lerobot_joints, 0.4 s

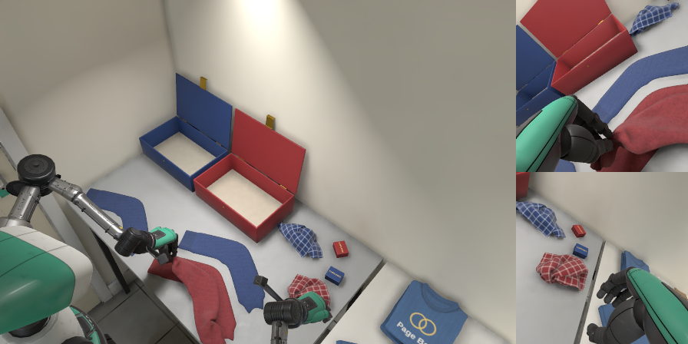R joints 67 76 -58 113 57 -69 49, 531 -339 156, 0 0 -100, 99 -17 0, 40, tips 15 19 124, 21 74 125, 4 74 125, -13 74 122, -28 77 109. L joints 106 50 -114 133 42 -79 102, 432 122 91, 1 1 -100, -99 -16 -1, 0, tips 15 -37 125, 22 -52 126, 1 -50 126, -12 -47 122, -28 -49 109. Torso joints 229. Base. Camera 116 -561 1205, 50 47 -73, 67 -74 -1
{"right_j1.pos": 66.7, "right_j2.pos": 76.0, "right_j3.pos": -57.7, "right_j4.pos": 113.0, "right_j5.pos": 57.2, "right_j6.pos": -68.5, "right_j7.pos": 48.7, "right_grip.pos": 42, "right_thumb_x.pos": 15.2, "right_thumb_y.pos": 19.2, "right_thumb_z.pos": 124.0, "right_index_x.pos": 21.4, "right_index_y.pos": 74.0, "right_index_z.pos": 124.9, "right_middle_x.pos": 4.1, "right_middle_y.pos": 74.1, "right_middle_z.pos": 125.4, "right_ring_x.pos": -12.5, "right_ring_y.pos": 74.4, "right_ring_z.pos": 122.0, "right_little_x.pos": -27.9, "right_little_y.pos": 76.8, "right_little_z.pos": 108.8, "left_j1.pos": 105.8, "left_j2.pos": 50.0, "left_j3.pos": -113.9, "left_j4.pos": 133.1, "left_j5.pos": 42.5, "left_j6.pos": -78.7, "left_j7.pos": 101.9, "left_grip.pos": 0, "left_thumb_x.pos": 15.3, "left_thumb_y.pos": -37.5, "left_thumb_z.pos": 125.4, "left_index_x.pos": 22.1, "left_index_y.pos": -52.1, "left_index_z.pos": 126.2, "left_middle_x.pos": 1.4, "left_middle_y.pos": -50.2, "left_middle_z.pos": 126.0, "left_ring_x.pos": -12.4, "left_ring_y.pos": -46.6, "left_ring_z.pos": 121.9, "left_little_x.pos": -27.8, "left_little_y.pos": -49.4, "left_little_z.pos": 109.2, "t1.pos": 229.1, "forward.pos": 0.0, "left.pos": 0.0, "turn_left.pos": 0.0}

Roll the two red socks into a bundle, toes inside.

{"right_j1.pos": 66.7, "right_j2.pos": 76.0, "right_j3.pos": -57.7, "right_j4.pos": 113.0, "right_j5.pos": 57.2, "right_j6.pos": -68.6, "right_j7.pos": 48.7, "right_grip.pos": 42, "right_thumb_x.pos": 14.6, "right_thumb_y.pos": 18.4, "right_thumb_z.pos": 124.0, "right_index_x.pos": 21.4, "right_index_y.pos": 74.5, "right_index_z.pos": 125.4, "right_middle_x.pos": 4.1, "right_middle_y.pos": 74.6, "right_middle_z.pos": 124.7, "right_ring_x.pos": -12.5, "right_ring_y.pos": 74.6, "right_ring_z.pos": 122.0, "right_little_x.pos": -27.8, "right_little_y.pos": 76.9, "right_little_z.pos": 108.8, "left_j1.pos": 103.5, "left_j2.pos": 53.0, "left_j3.pos": -116.3, "left_j4.pos": 133.9, "left_j5.pos": 37.6, "left_j6.pos": -76.8, "left_j7.pos": 102.1, "left_grip.pos": 0, "left_thumb_x.pos": 19.2, "left_thumb_y.pos": -73.8, "left_thumb_z.pos": 106.8, "left_index_x.pos": 19.0, "left_index_y.pos": -30.9, "left_index_z.pos": 115.9, "left_middle_x.pos": 4.4, "left_middle_y.pos": -39.7, "left_middle_z.pos": 120.5, "left_ring_x.pos": -12.4, "left_ring_y.pos": -47.4, "left_ring_z.pos": 121.9, "left_little_x.pos": -27.8, "left_little_y.pos": -50.2, "left_little_z.pos": 109.2, "t1.pos": 229.1, "forward.pos": 0.0, "left.pos": 0.0, "turn_left.pos": 0.0}
